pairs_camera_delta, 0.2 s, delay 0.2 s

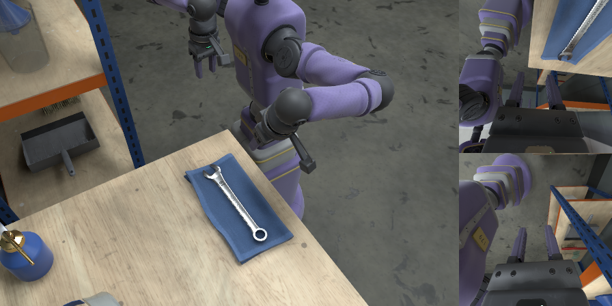R -61 -212 985, 0 63 78, -80 47 -38, 30. L 71 -26 827, -22 30 93, -85 41 -33, 36. Camera 1661, 0 -63 -78

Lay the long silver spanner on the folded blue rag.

done
